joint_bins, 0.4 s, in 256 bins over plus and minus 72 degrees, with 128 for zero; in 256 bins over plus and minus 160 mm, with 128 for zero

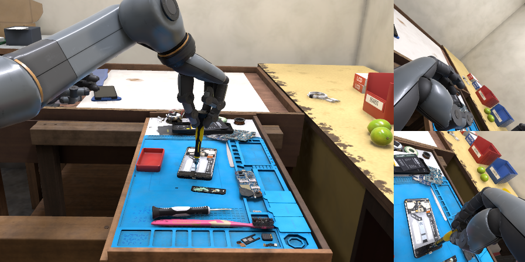R joints 57 40 -43 83 45 -72 33, 730 -147 125, 2 -2 -100, 98 20 1, 3, tips 17 36 123, 24 57 124, 6 54 125, -14 43 56. L joints 121 15 -127 114 -145 100 60, 548 22 160, 89 -45 -2, -45 -89 -5, 43, tips 17 -17 124, 26 -76 125, 6 -76 125, -13 -40 67. Torso joints 496. Camera 451 -746 353, 39 85 -36, 91 -40 3

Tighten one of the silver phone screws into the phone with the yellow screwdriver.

140 105 121 104 97 86 203 0 128 128 128 128 128 128 128 128 128 128 128 128 128 128 128 128 128 128 128 114 128 128 128 128 128 128 128 128 128 128 128 128 128
